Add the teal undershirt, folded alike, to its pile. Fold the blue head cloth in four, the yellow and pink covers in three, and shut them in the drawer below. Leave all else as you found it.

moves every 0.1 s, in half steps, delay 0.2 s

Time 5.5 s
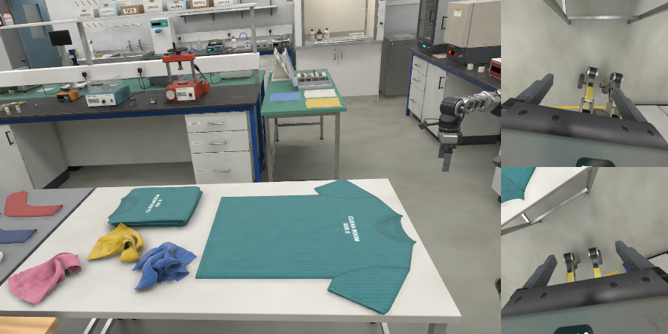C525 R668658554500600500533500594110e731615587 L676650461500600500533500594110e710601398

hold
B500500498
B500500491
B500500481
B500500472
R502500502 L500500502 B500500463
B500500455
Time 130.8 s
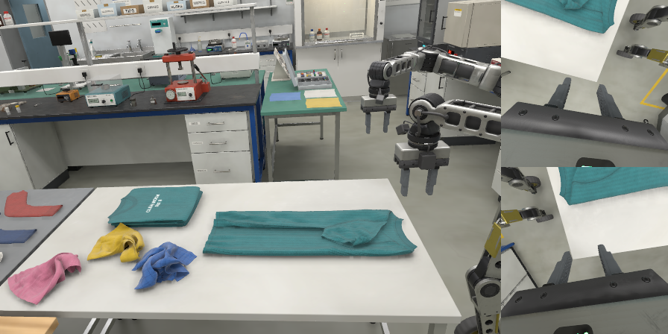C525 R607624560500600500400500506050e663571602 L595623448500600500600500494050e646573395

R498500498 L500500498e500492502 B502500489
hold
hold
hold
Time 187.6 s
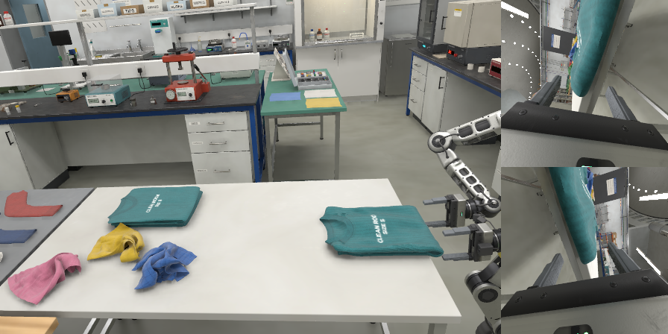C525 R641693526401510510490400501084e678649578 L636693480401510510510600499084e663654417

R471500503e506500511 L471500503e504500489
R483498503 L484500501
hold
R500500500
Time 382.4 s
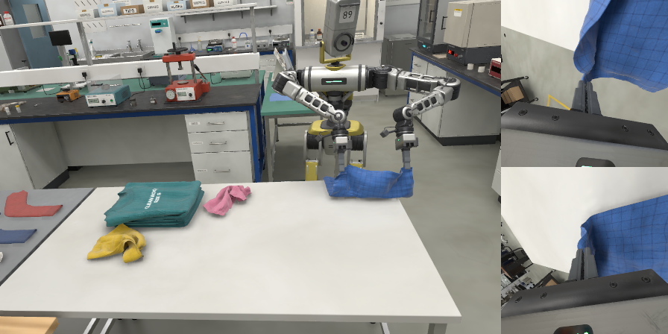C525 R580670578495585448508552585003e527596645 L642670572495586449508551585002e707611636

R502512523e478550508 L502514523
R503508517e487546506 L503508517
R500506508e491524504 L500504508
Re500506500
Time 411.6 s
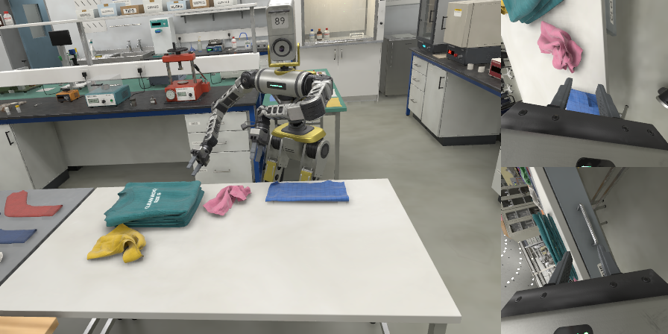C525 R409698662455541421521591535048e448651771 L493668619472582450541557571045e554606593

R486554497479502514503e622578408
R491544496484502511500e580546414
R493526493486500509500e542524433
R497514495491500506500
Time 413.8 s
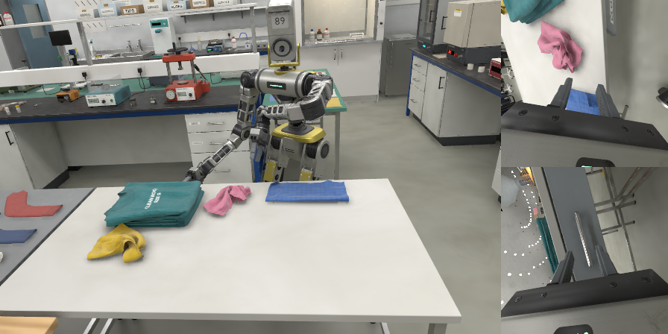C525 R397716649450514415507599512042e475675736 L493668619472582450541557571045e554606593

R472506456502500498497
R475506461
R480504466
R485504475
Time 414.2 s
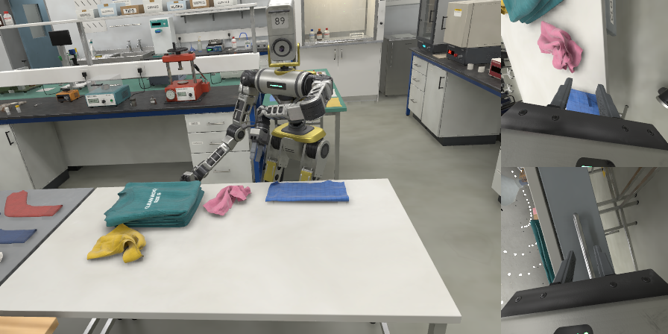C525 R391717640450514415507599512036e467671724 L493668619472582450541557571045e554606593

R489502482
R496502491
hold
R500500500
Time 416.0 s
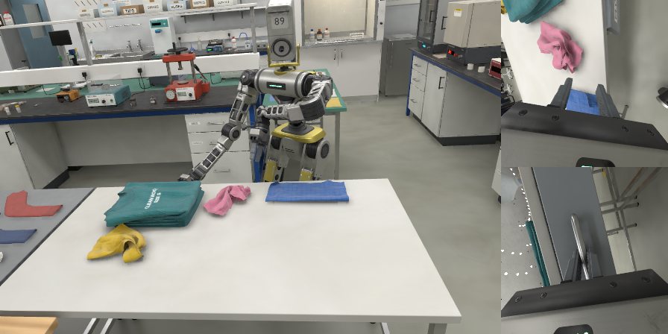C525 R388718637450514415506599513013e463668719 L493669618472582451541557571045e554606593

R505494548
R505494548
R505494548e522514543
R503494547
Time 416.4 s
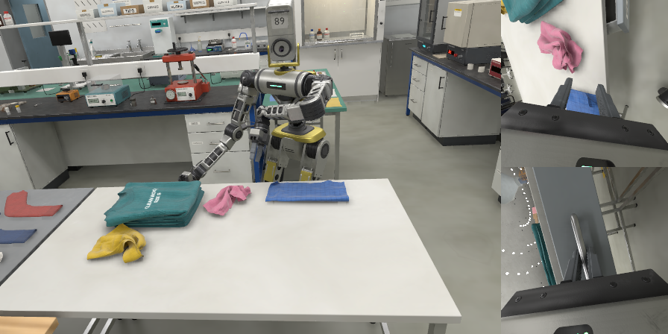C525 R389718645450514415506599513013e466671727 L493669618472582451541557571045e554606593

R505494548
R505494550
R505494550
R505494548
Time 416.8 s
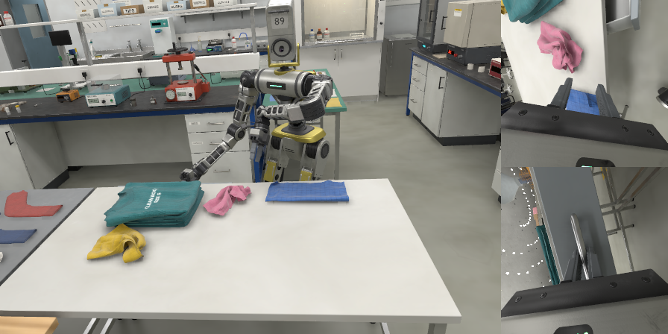C525 R390718653450514414506599513013e469673734 L493669618472582451541557571045e554606593

R505494548
R505494550
R505494550
R505494550
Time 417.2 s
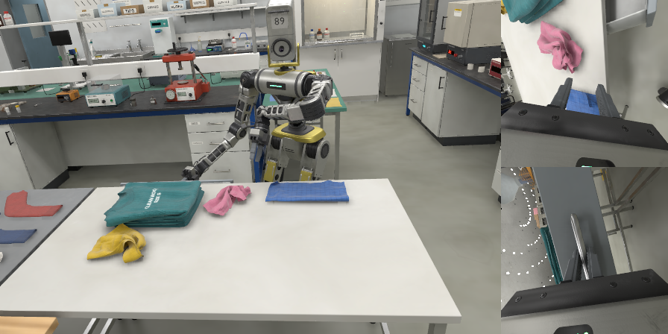C525 R391718661450514414506599513013e471674741 L493669618472582451541557571045e554606593

R505494550
R505494550
R505494550
R505494550
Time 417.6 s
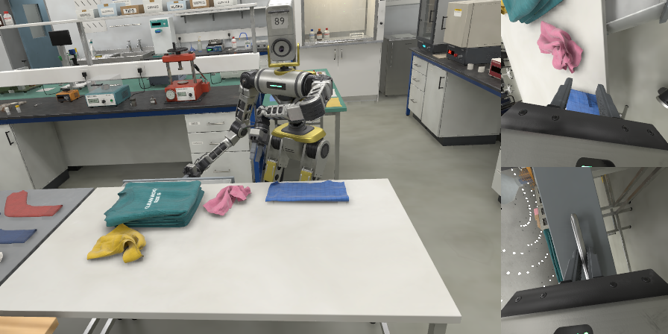C525 R391718670450514414506599513013e473674749 L493669619472582450541557571045e554606593

R505494550
R505494550
R505494550
R503494547
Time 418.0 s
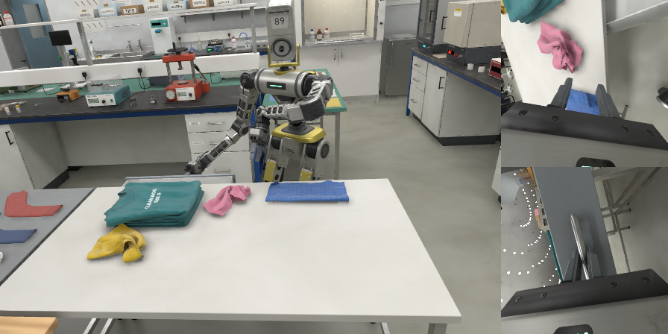C525 R392718677450514414506599513013e474674753 L493669619472582450541557571045e554606593

R504494544
R501494535
R501494527
R500494520
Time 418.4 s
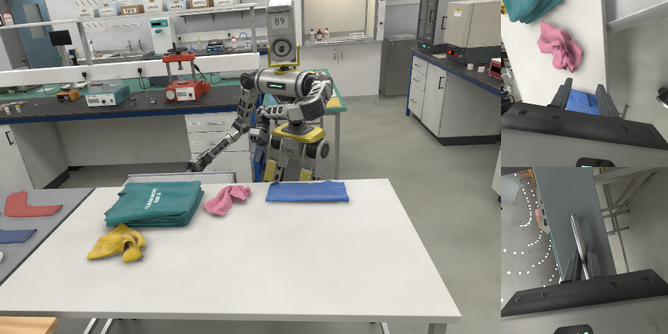C525 R393718684450514414506599512013e476673758 L493669619472582450541557571045e554606593

hold
hold
hold
R501494515
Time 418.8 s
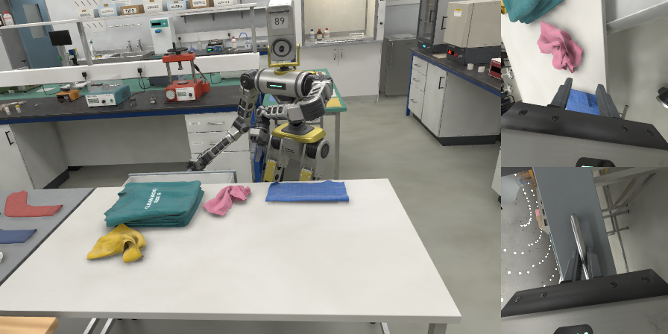C525 R393718686450514414506599512013e476672759 L493669619472582450541557571045e554606593

R500494520
R502494523
R501494525
R501494525
R501494525
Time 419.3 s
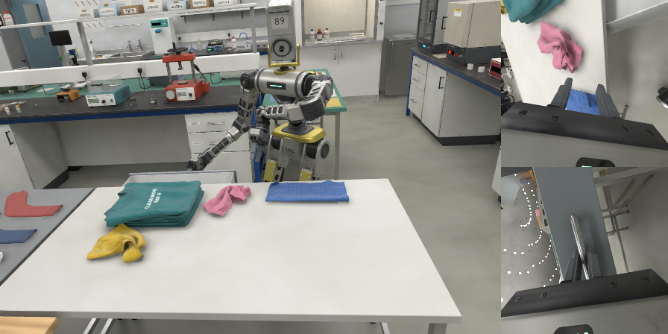C525 R393718688450514414506599512013e476672760 L493669619472582450541557571045e554606593

R501492525
R501492525
R501492525
R501492525
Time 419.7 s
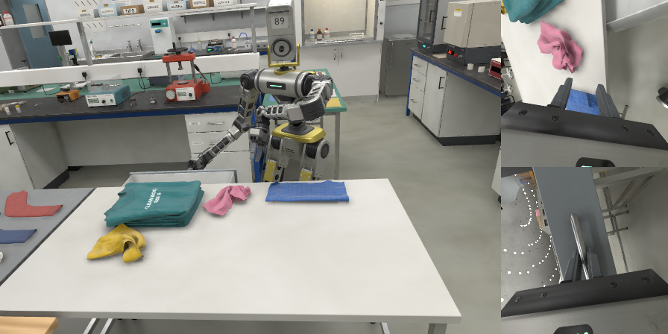C525 R393718690450514414506599512013e477672762 L493669619472582450541557571045e554606593

R501492525497504493500
R501492525
R501492525
R501492525
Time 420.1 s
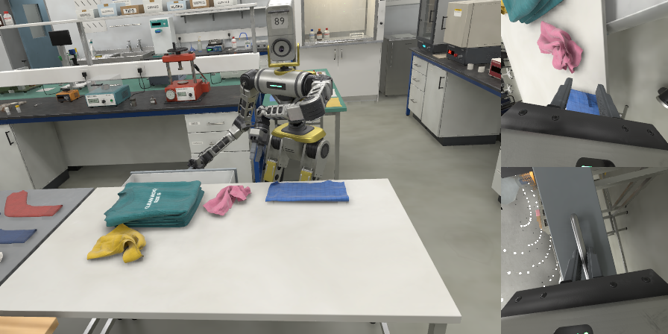C525 R394718693450514414506599513013e477672763 L493669619472582450541557571045e554606593

R501492525
R501492525
R501492525e512498511
R501492525e512498511
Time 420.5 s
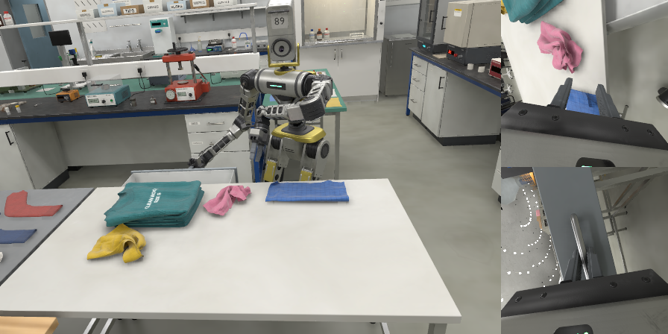C525 R394718695450514414506599513013e478671765 L493669619472582450541557571045e554606593

R502492523e509496514
R502492523e507494518
R501492525e507494518
R501492525e507494518
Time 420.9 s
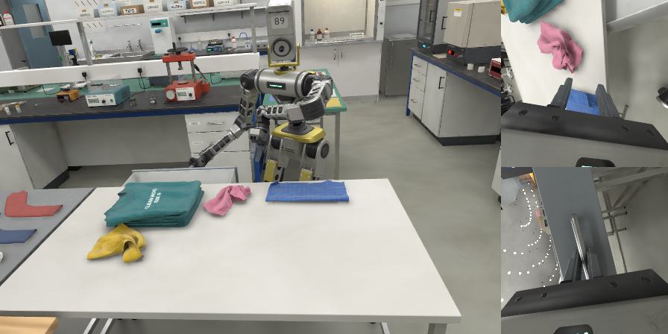C525 R394718698450514414506599513013e479671765 L493669619472582450541557571045e554606593

R501492525e507494518
R501492525e507494518
R501492525e509494518
R501492525e509494518
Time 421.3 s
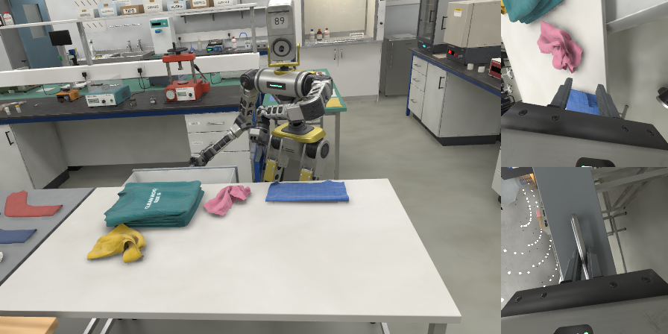C525 R394718700450514414506599513013e479671766 L493669619472582450541557571045e554606593

R501492525e507494518
R501492525
R501492525
R501492525
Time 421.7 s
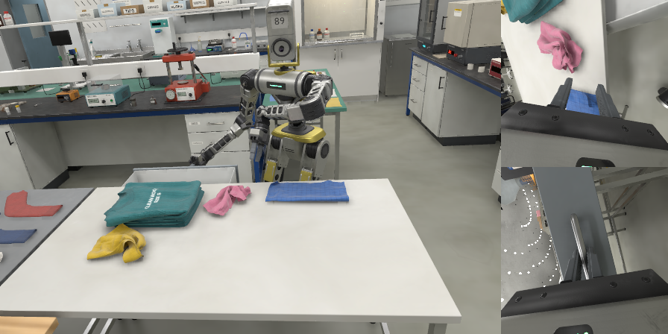C525 R395718703450514414506599513013e479670767 L493669619472582450541557571045e554606593

R501492525
R501492525
R501492525
R501492527
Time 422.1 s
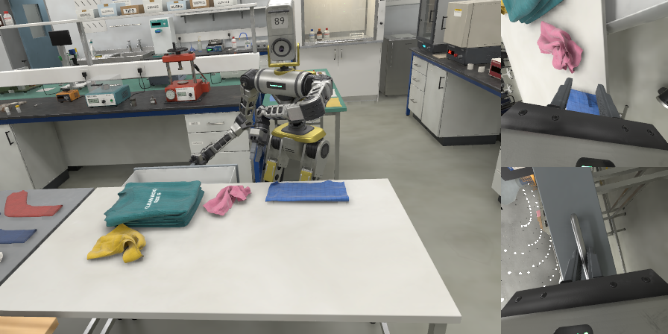C525 R395718705450514414506599513013e480670769 L493669619472582450541557571045e554606593

R501492527
R501492525
R501492525
R501492525
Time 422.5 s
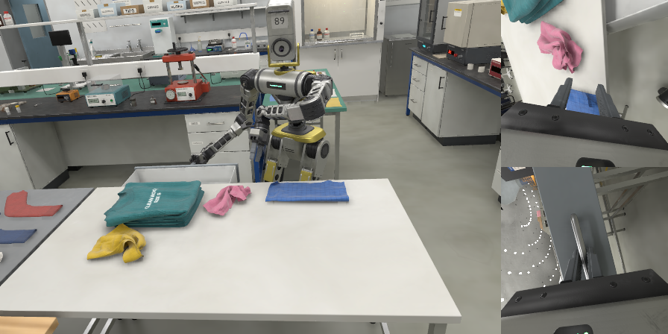C525 R395718708450514414506599512013e480669770 L493669619472582450541557571045e554606593

R501492527
R501492527
R501492525
R501492525
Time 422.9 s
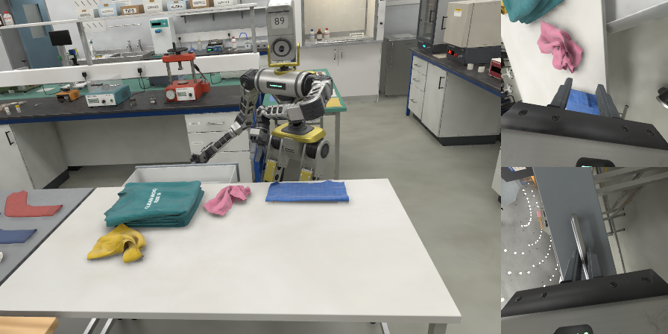C525 R395718710450514414506599512013e480669771 L493669619472582450541557571045e554606593

R501492525
R501490525
R501490525
R501490525
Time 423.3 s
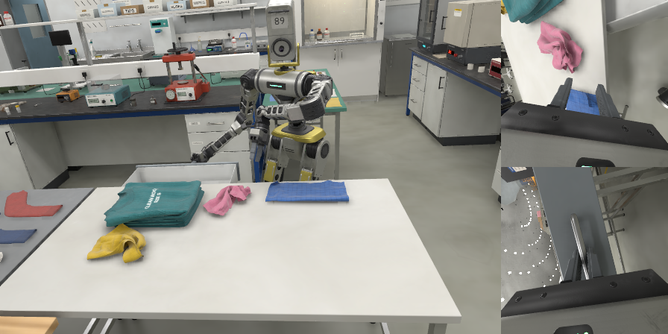C525 R396718713450514414506599513013e480668772 L493669619472582450541557571045e554606593

R501490525495506493500
R501490527
R501490527
R501490525497504493500
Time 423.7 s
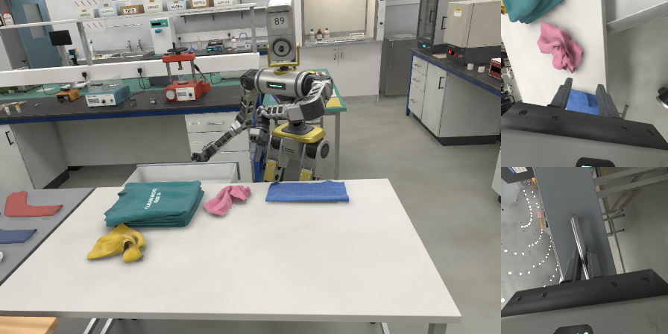C525 R396718715449514415506599512013e481668773 L493669619472582450541557571045e554606593

R501490525
R501490525
R501490525
R501490525
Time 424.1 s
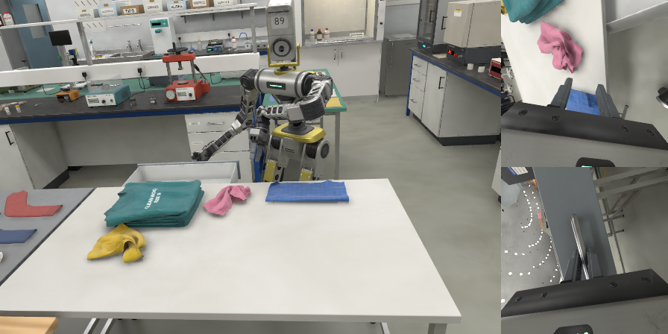C525 R396718718449514415506599512013e481667774 L493669619472582450541557571045e554606593

R501490525
R501490525
R501490525
R501490527
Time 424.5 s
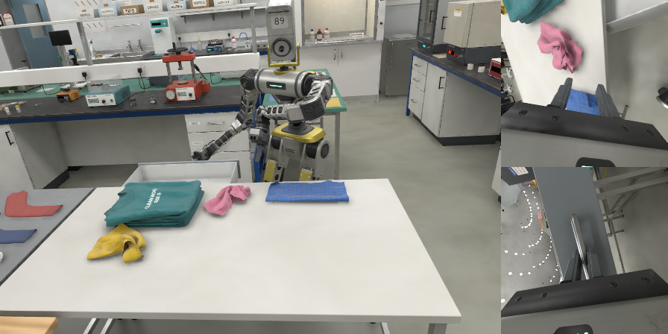C525 R396718720449514415506599512013e481667775 L493669619472582450541557571045e554606593

R501490527
R501490527
R501490525
R502490523
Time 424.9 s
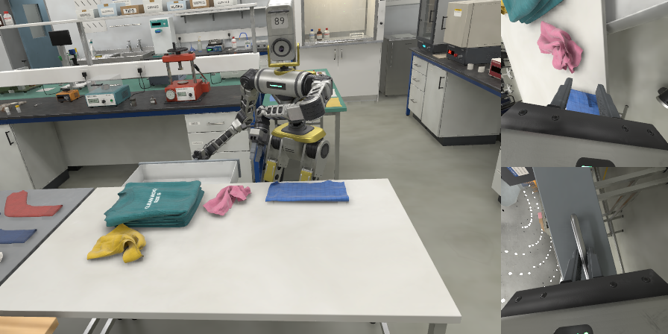C525 R397718723449514415506599512013e481666776 L493669619472582450541557571045e554606593

R500490520
hold
hold
hold
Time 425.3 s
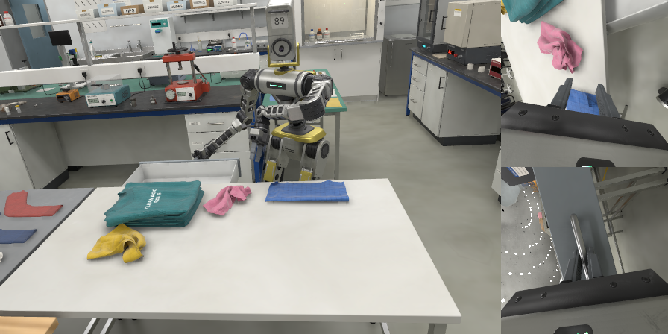C525 R397718725449514415506599512013e481666777 L493669619472582450541557571045e554606593

R502498500500500500500
hold
hold
hold
R500500500500500500500
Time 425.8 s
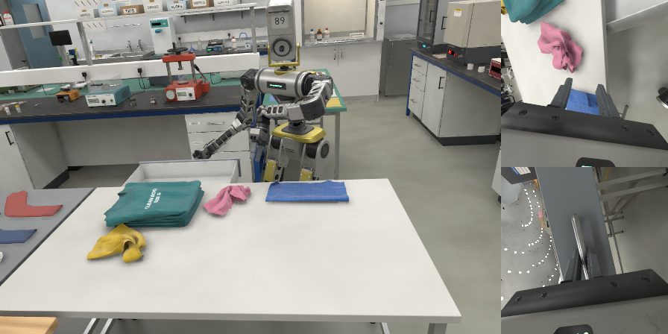C525 R397718725449513415504599513012e481666776 L493669619472582450541557571045e554606593

hold
hold
hold
R500500500501500496524
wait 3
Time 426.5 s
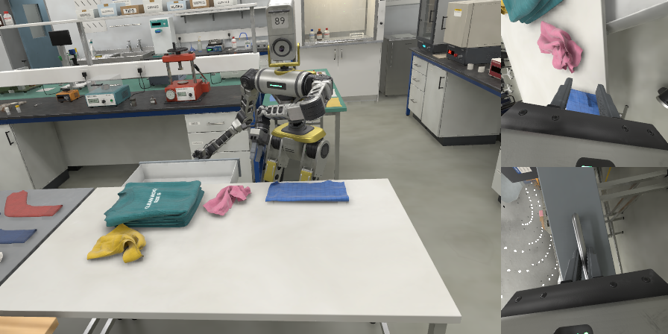C525 R397718725449512415502599513012e481666776 L493669619472582450541557571045e554606593

hold
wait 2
R500500500500500498500
hold
hold
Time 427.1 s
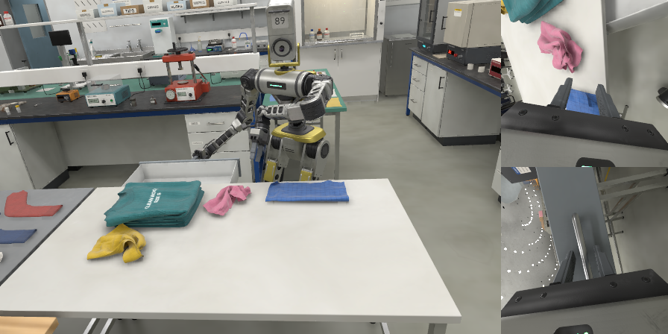C525 R397718724449513415503599513036e481666776 L493669619472582450541557571045e554606593

hold
hold
R502502500
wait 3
R508494530
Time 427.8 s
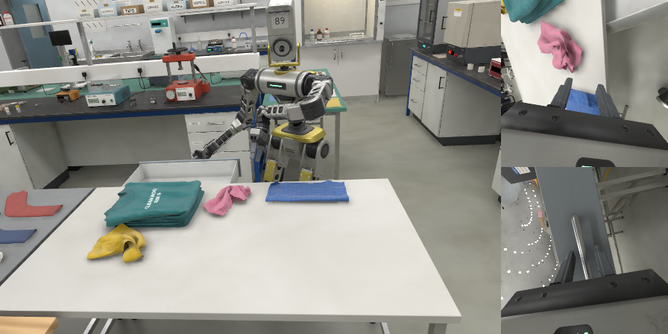C525 R397718724449513415504599513036e481666776 L493669619472582450541557571045e554606593

R516488556498500498500
R512490543e502480531
R503496515e489480524
Re482480521
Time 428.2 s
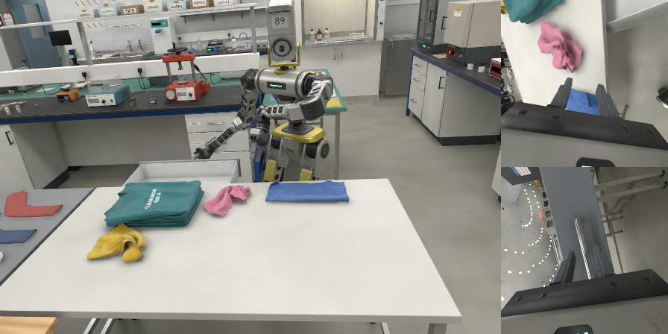C525 R399717732449513415505599512036e482663781 L493668619472582450541557571045e554606593

Re480478521
Re478478518
R506496513500502498504e489476524
R517488536501502496500
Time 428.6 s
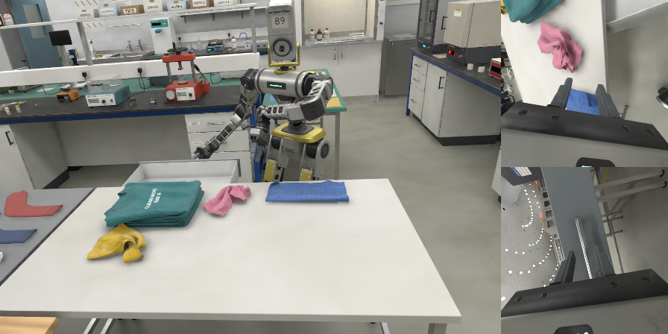C525 R399717732449513415505599512036e479660784 L493668619472582450541557571045e554606593

R525474539503508494500
R520456522512518492500
R513438505518524489500
R511420498522526490500
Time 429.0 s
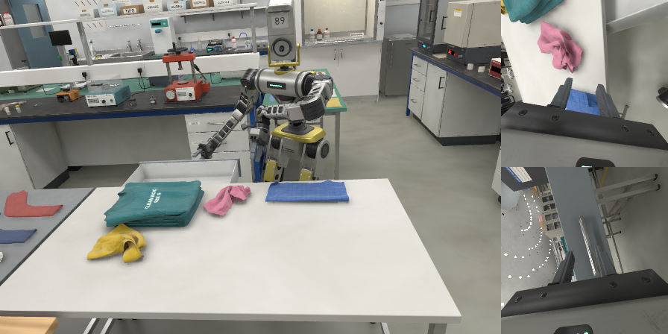C525 R403713738446517418509599514040e481654791 L493669619472582450541557571045e554606593

R509410494522526490500
R510410492520528490500
R507422487520522490500
R503440484520514492500
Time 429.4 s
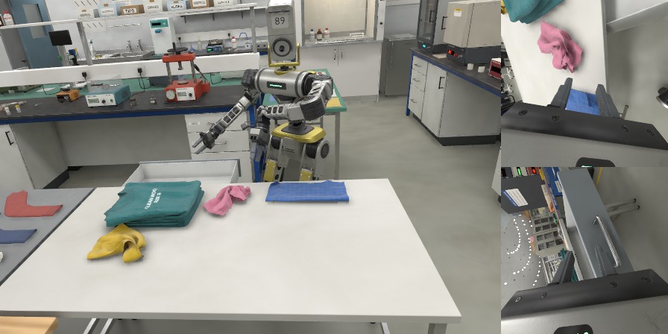C525 R405696738433534434521594527040e493640803 L493668619472582450541557571045e554606593

R503454482520508490500e494474511
R505460466521504486500e485498501
R507460442526498483500e465518491
R504460425530498481500e430530482
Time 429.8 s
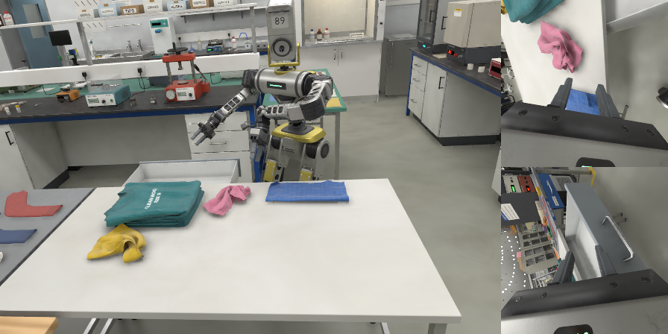C525 R406684735430549447532587539040e495630808 L493668619472582450541557571045e554606593

R503460421530498479500
R505462422530500479500
R506464426532500480500
R509466432530492481500
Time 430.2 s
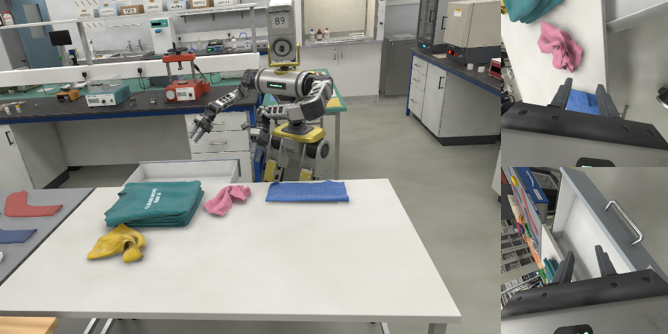C525 R407675719440568458542571556040e480634805 L493668619472582450541557571045e554606593

R512466439524484482500
R517468444520478483500e396396449
R523468445518474483500e409368442
R529468446518472483500
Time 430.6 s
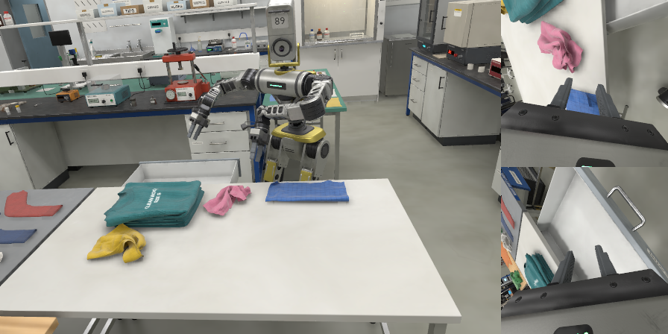C525 R410667704452582470545553572040e449624794 L493668619472582450541557571045e554606593

R530468449518472483500
R534472450516472483500
R538474450516472483500
R537476454515474485500
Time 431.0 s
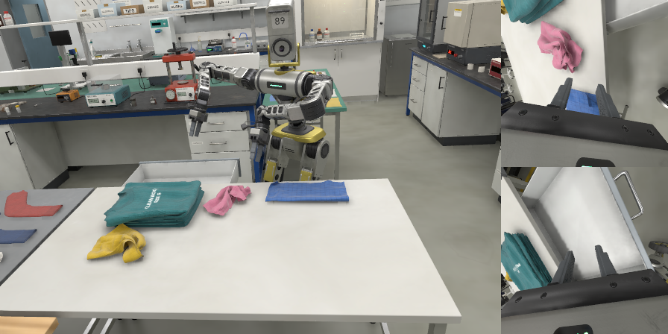C525 R417660692471592474533535588040e432587775 L493668619472582450541557571045e554606593

R536480462513478486500
R530486471511482488500
R522490482508488491500
R512494490503492494500
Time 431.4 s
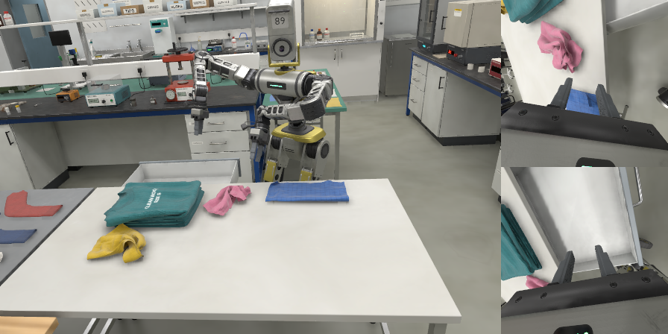C525 R424655683484597480521523595040e430575762 L493668619472582450541557571045e554606593

R505498497
hold
hold
hold
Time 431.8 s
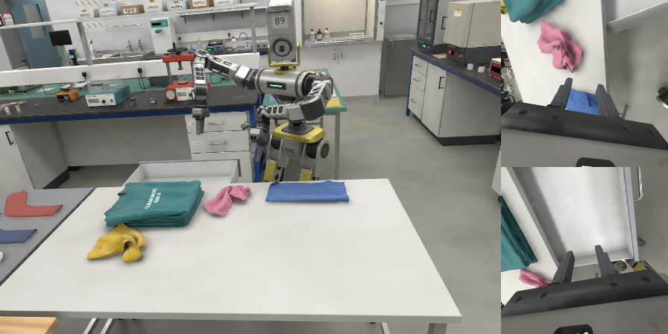C525 R426655682487597481518521596040e429574760 L493668619472582450541557571045e554606593

hold
R497498504500502500500
R493498507500504500500
R488496510500504500500
R485496513500506502500
R482494517498508502500e506504520
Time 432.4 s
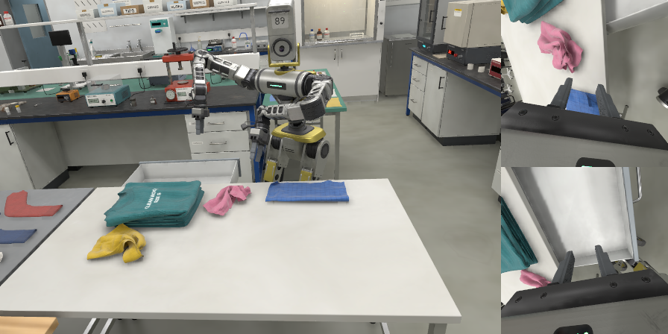C525 R425654683487597481519521596040e430575761 L493668619472582450541557571045e554606593

R480492521498508500500e509502526
R477492524498510500500e511504529
R476494528498512500500e510508533
R478496528496512499500e512512535
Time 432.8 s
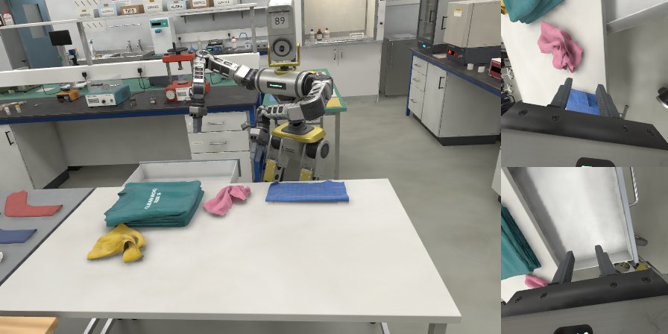C525 R421653686486597480524523594040e431576765 L493668619472582450541557571045e554606593

R478496528494512499500e513516537
R480498529494512497500e513520537
R482500529495512495500e513524537
R487504526493510495500e512530533
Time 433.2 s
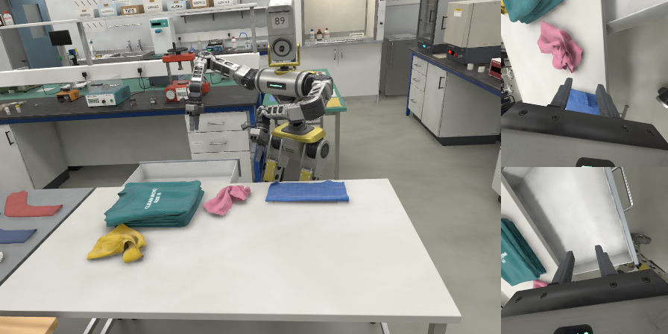C525 R416652692485596479532525591040e433578773 L493669619472582450541557571045e554606593

R494506521491510492500e512536535
R499510516492508490500e510540533
R502512509490506490500
R508514502490504490500e506548522
